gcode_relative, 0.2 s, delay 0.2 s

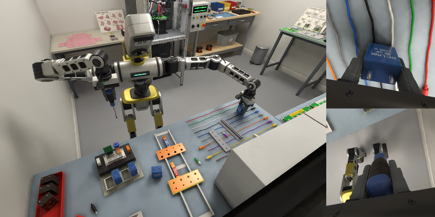R 300 -180 298, 0 0 -100, 3 -100 0, 29. L 337 656 45, 0 0 -100, -99 17 0, 50. Base. Camera 958 -85 807, -70 19 -69, 26 97 0

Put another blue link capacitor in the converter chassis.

T1 G91 G1 X0.0 Y0.0 Z0.0 A0.0 B0.0 C0.0 S0.4
T2 G91 G1 X6.3 Y-1.2 Z34.9 A0.0 B0.0 C0.0 S39.7
